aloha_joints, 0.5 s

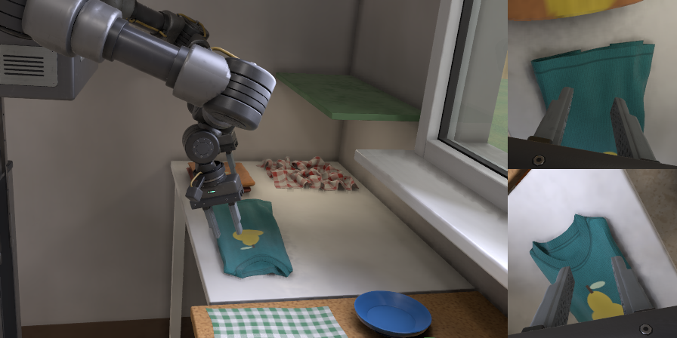R joints 73 14 -111 109 -73 -43 110, 444 -112 835, 33 -1 -94, -91 26 -32, 40. L joints 66 40 -100 112 -63 -44 49, 465 246 836, 33 -1 -95, 91 -26 32, 40. Torso joints 820. Base. Camera 316 -1285 1386, 14 94 -32, 99 -12 8
[1.156, 0.700, -1.745, 1.963, -1.105, -0.762, 0.857, 0.37, 1.271, 0.243, -1.945, 1.903, -1.280, -0.755, 1.929, 0.37, 0.820, 0.000, 0.000, 0.000]

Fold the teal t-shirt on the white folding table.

[1.213, 0.580, -1.749, 1.730, -1.057, -0.549, 0.441, 0.37, 1.314, 0.100, -1.995, 1.767, -1.258, -0.587, 2.285, 0.37, 0.820, 0.000, 0.000, 0.000]
